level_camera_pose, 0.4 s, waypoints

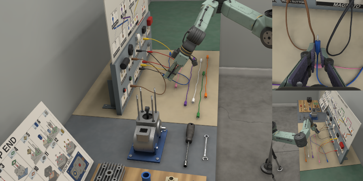R 104 745 1362, -52 85 8, 15 0 99, 11. Base. Camera 812, -4 52 86, 100 8 0
R526686590448585508515500599011 B500500500

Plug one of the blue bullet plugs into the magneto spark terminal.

R507691595446583512521500598000
